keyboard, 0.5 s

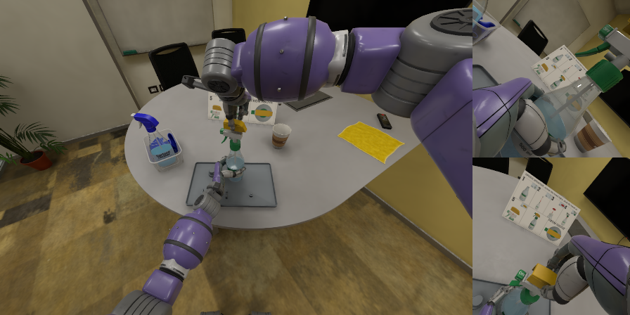R -5 301 419, 0 100 0, 34 0 94, 19, tips 15 30 124, 24 64 126, 6 64 125, -10 42 56. L 6 506 423, 82 14 55, 56 0 -83, 61, tips 15 -11 124, 20 -89 127, 4 -86 125, -13 -88 121. Base. Head 0 48. Camera 590, 0 74 67, 100 0 0

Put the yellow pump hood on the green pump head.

R> d2 f10 i1 x15 L> x15
